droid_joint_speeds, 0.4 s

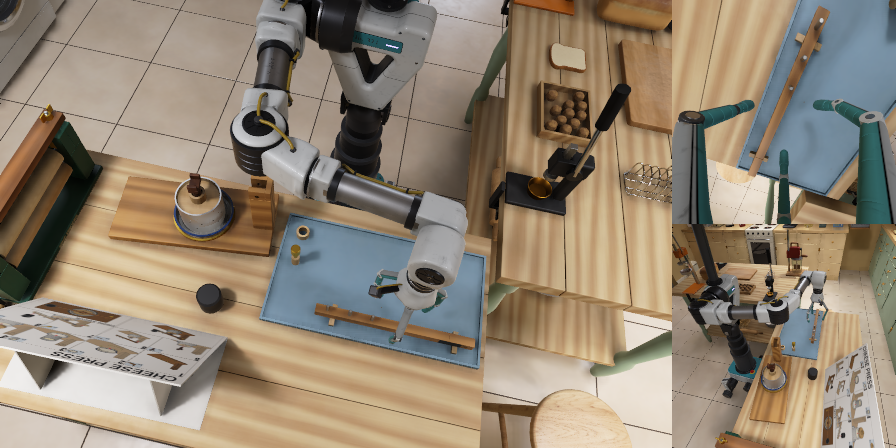R joints 98 -5 -88 78 92 -92 -93, 566 204 96, 0 0 -100, -100 6 0, 101, tips 0 -58 200, 49 28 199, -49 28 199. Torso joints 289. Base. Camera 934 81 1079, -48 -6 -88, -26 96 8

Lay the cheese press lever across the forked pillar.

[-0.09, -0.26, -0.03, -0.41, -0.07, 0.05, -0.35, 0.42, 0.000, 0.000, 0.000, 0.000, 0.000, 0.000, 0.000, 0.000, 0.000, 0.000, 0.000, 0.000, 0.000]
